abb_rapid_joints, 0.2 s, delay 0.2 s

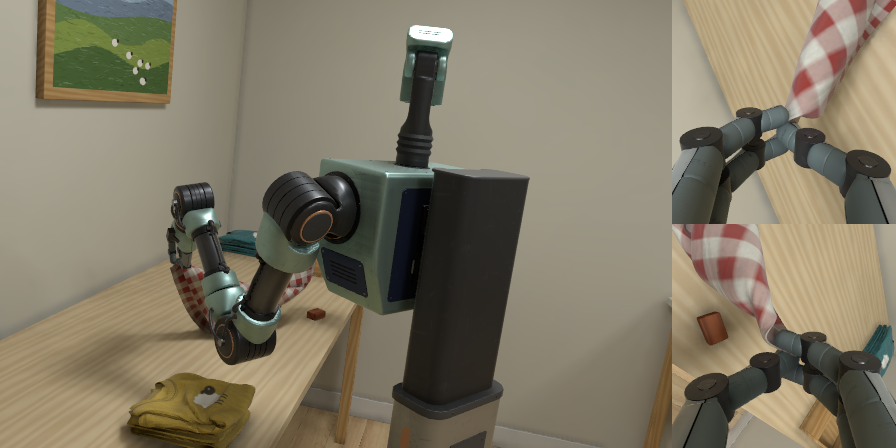R joints 21 24 118 29 -94 10, 591 -289 225, 64 13 -75, 76 3 65, 0, tips 0 2 140, 12 2 145, -12 2 144. L joints 22 -4 118 10 -101 -1, 592 171 225, 62 -23 -75, -77 3 -64, 0, tips 0 3 142, 12 -5 145, -12 -2 145. Torso joints 711. Base. Camera -726 885 646, 72 -66 -19, -65 -75 12
T_ROB_R: MoveAbsJ [20.6,23.7,117.7,29.5,-94.2,9.6], vmax, fine, tool0;
T_ROB_R: g_MoveTo 0.0;
T_ROB_R: Set_thumb [0.0,2.2,140.3];
T_ROB_R: Set_index [11.5,1.6,145.0];
T_ROB_R: Set_middle [-11.5,2.3,144.1];
T_ROB_L: MoveAbsJ [22.4,-3.6,118.3,10.0,-101.0,-0.8], vmax, fine, tool0;
T_ROB_L: g_MoveTo 0.0;
T_ROB_L: Set_thumb [0.0,3.3,142.1];
T_ROB_L: Set_index [11.5,-4.8,144.8];
T_ROB_L: Set_middle [-11.5,-2.4,144.5];
Set_torso [711.4];
Set_base [0.0,0.0,0.0];

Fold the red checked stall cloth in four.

T_ROB_R: MoveAbsJ [22.8,18.0,107.0,24.1,-88.2,3.6], vmax, fine, tool0;
T_ROB_R: Set_thumb [0.0,15.8,132.0];
T_ROB_R: Set_index [11.5,-13.1,136.5];
T_ROB_R: Set_middle [-11.5,-12.4,136.3];
T_ROB_L: MoveAbsJ [23.7,-3.5,107.7,9.3,-91.8,-2.1], vmax, fine, tool0;
T_ROB_L: Set_thumb [0.0,-13.6,131.9];
T_ROB_L: Set_index [11.5,10.3,137.2];
T_ROB_L: Set_middle [-11.5,12.0,136.7];
